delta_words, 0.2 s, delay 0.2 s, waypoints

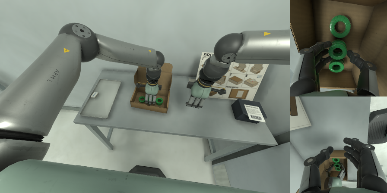R 245 463 346, 3 99 14, -24 14 -96, 27, tips 0 -23 145, 23 22 146, 0 21 146, -23 21 147. L 40 582 448, -1 100 1, 19 -1 98, 48, tips 0 31 145, 23 -26 146, 0 -35 147, -23 -24 146. Base. Camera 618, 0 78 62, 100 0 0

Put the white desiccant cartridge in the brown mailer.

R right 0 tipaway 0 open 1t500500500i500500500m500500500r500500500 L up 1 away 1 ccw 1 open 21t500511500i500486500m500490499r500483500 B499499500
